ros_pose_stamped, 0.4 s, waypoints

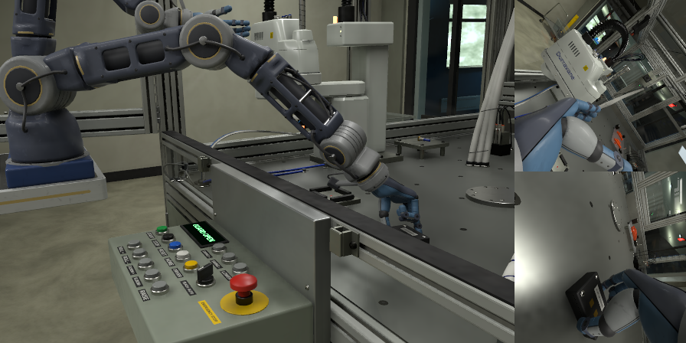R 817 -528 23, -3 -38 -93, 100 -7 0, 34, tips 13 8 104, 13 73 106, 5 37 56, -8 33 50. L 675 -67 471, 66 -74 12, -73 -60 33, 81, tips 13 10 103, 18 -89 104, 3 -89 105, -11 -90 102. Camera 189 -1198 368, 41 88 -23, 90 -43 -3
right_pose: {position: {x: 0.8173, y: -0.5276, z: 0.0225}, orientation: {x: 0.718, y: 0.668, z: -0.143, w: 0.131}}
right_gripper: {position: 0.0344}
right_thumb: {thumb_x: 0.0128, thumb_y: 0.0079, thumb_z: 0.1044}
right_index: {index_x: 0.0126, index_y: 0.0730, index_z: 0.1055}
right_middle: {middle_x: 0.0050, middle_y: 0.0367, middle_z: 0.0559}
right_ring: {ring_x: -0.0085, ring_y: 0.0335, ring_z: 0.0502}
left_pose: {position: {x: 0.6749, y: -0.0674, z: 0.4705}, orientation: {x: 0.643, y: -0.162, z: 0.621, w: 0.417}}
left_gripper: {position: 0.0806}
left_thumb: {thumb_x: 0.0126, thumb_y: 0.0103, thumb_z: 0.1033}
left_index: {index_x: 0.0178, index_y: -0.0890, index_z: 0.1043}
left_middle: {middle_x: 0.0033, middle_y: -0.0895, middle_z: 0.1053}
left_ring: {ring_x: -0.0106, ring_y: -0.0901, ring_z: 0.1021}

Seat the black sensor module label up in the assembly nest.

right_pose: {position: {x: 0.8198, y: -0.5089, z: 0.0573}, orientation: {x: 0.715, y: 0.674, z: -0.137, w: 0.128}}
right_gripper: {position: 0.0195}
right_thumb: {thumb_x: 0.0138, thumb_y: 0.0272, thumb_z: 0.1016}
right_index: {index_x: 0.0139, index_y: 0.0533, index_z: 0.1038}
right_middle: {middle_x: 0.0050, middle_y: 0.0373, middle_z: 0.0534}
right_ring: {ring_x: -0.0085, ring_y: 0.0349, ring_z: 0.0477}
left_pose: {position: {x: 0.6749, y: -0.0676, z: 0.4706}, orientation: {x: 0.643, y: -0.162, z: 0.622, w: 0.417}}
